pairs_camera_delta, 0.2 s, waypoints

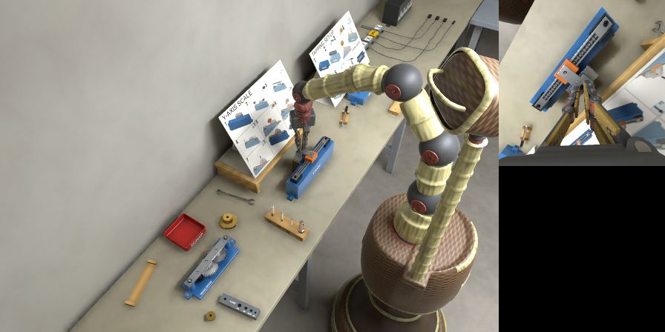R 212 -86 1834, 6 65 75, -99 15 -5, 7. Base. Camera 1472, -7 -66 -75

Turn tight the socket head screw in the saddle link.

position x=+6 y=+2 z=-1 rotation rx=+3.7 ry=+36.7 rz=+42.8 grip=-7 | base forward=+0 left=-1 turn_left=+0.0
